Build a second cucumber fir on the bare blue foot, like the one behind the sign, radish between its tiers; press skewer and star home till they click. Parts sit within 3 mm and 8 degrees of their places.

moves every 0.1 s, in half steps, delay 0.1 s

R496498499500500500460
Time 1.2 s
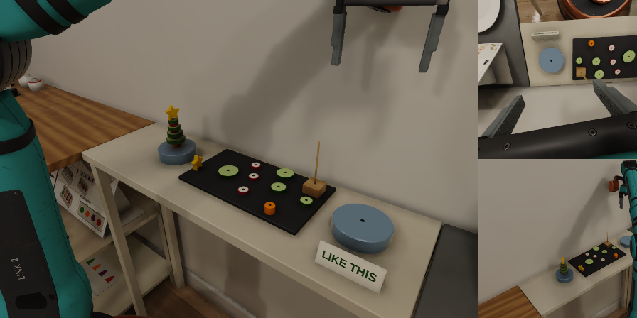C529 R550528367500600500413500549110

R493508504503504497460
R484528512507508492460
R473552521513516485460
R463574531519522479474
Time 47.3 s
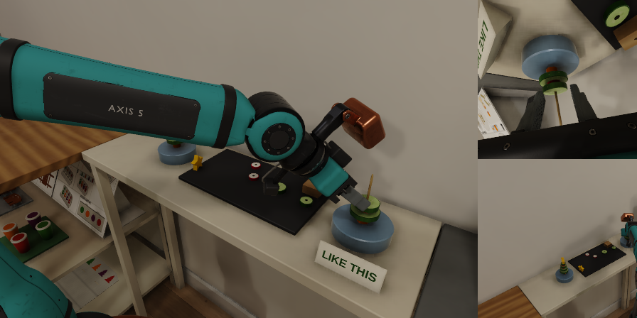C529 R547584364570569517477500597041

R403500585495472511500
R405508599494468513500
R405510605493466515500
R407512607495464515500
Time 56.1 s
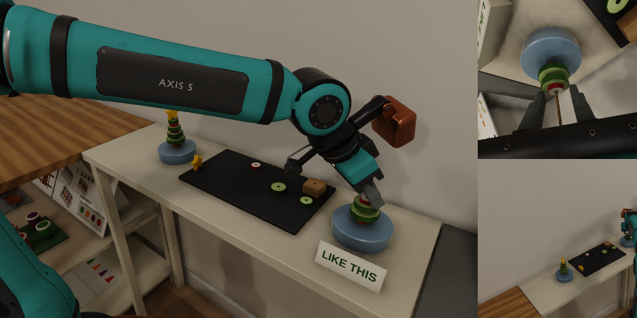C529 R556585363555583511480500598039

R416476516501490498500
R401484543501482498500
R400500574501474498500
R402514596500470500500
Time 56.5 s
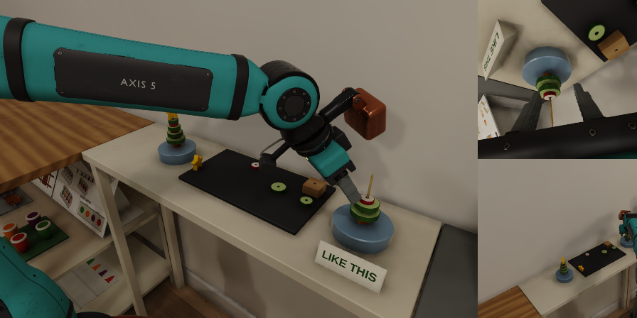C529 R542583369555582516472500596052

R407522607500466500500
R410526611502464501500
R417528602502468501500
R427530589502474501500
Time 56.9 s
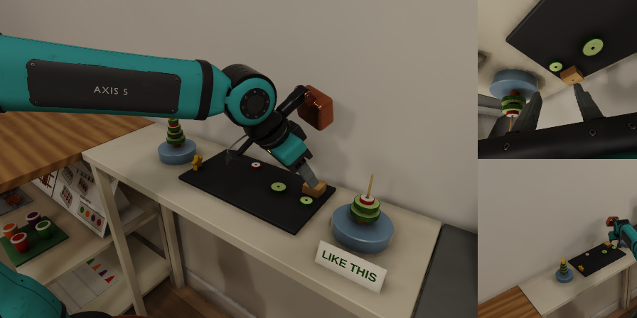C529 R527587386551582525455501589052

R439534569502484501500
R451536550502490501500
R468526530
hold
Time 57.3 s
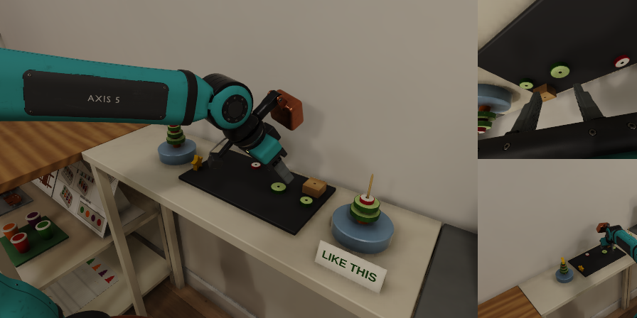C529 R519592396549582529449500586052

hold
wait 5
R501498498
hold
hold
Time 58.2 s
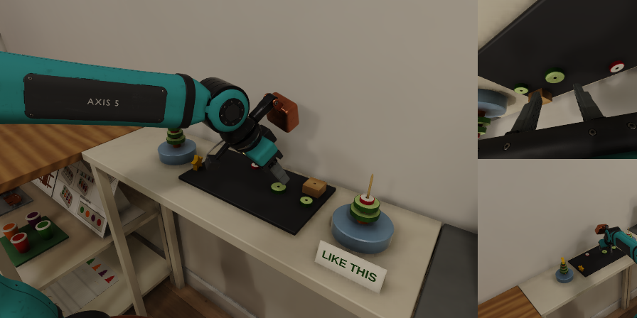C529 R518593397549582530448500586052

R506512502
R511526505
R513536506
R511536505
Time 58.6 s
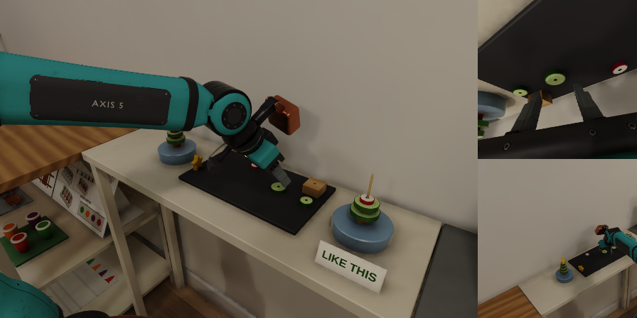C529 R520596397549582530448500586052

R507532504
R506528502
R502518501
hold
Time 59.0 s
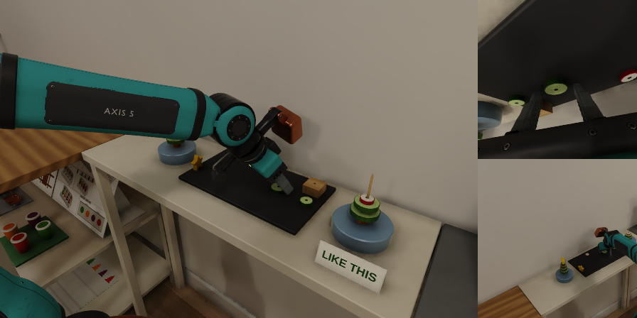C529 R521602398549582530448500586052

hold
R498498499500500500460
R498498499500500500460
R499498498500500500460
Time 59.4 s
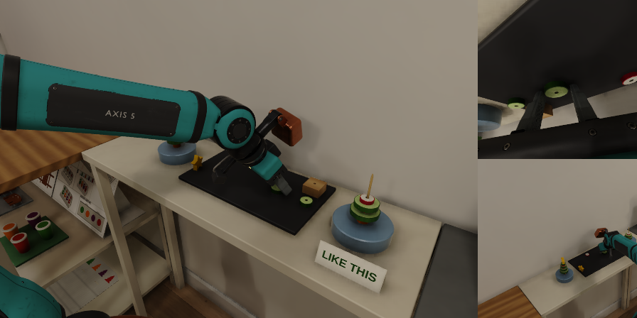C529 R521602398549582530448500586033

R501498498500500500490
R501498498500500500490
R500498500500500500490
hold
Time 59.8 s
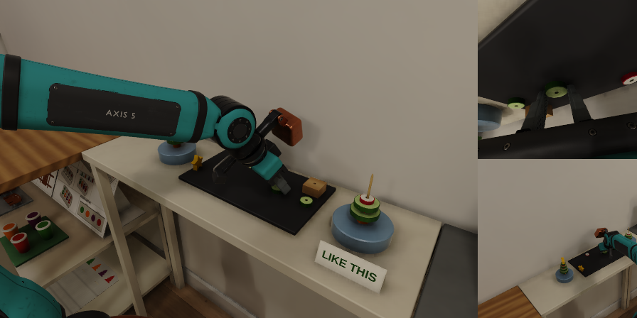C529 R521602398549582529448500586032

hold
R499498498
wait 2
R497474495
R500448492500502500500
R510424480500504500500
R526414468500510500500
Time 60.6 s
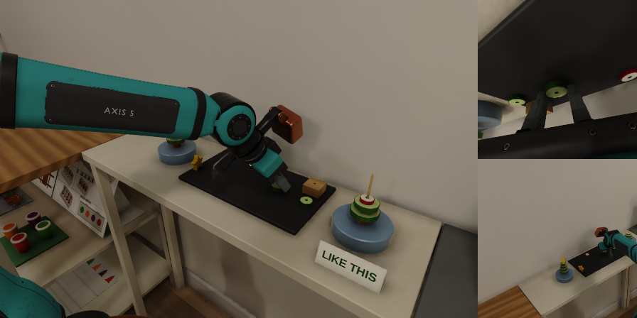C529 R521597398549582529449500586032

R549416448500516500500
R569422433500522500500
R581428420500524500500
R586430417498524499500
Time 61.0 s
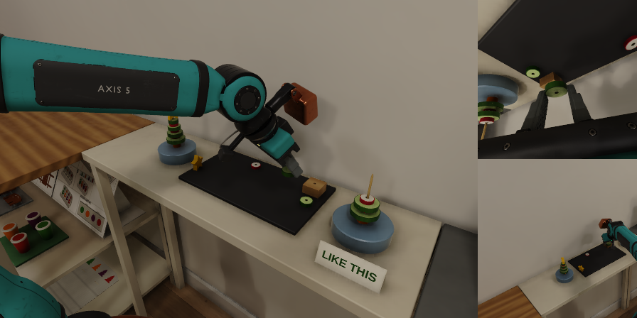C529 R529584389551582525456499590032

R588432416498524499500
R588434416499526498500
R581440420499526498500
R573448426499526498500
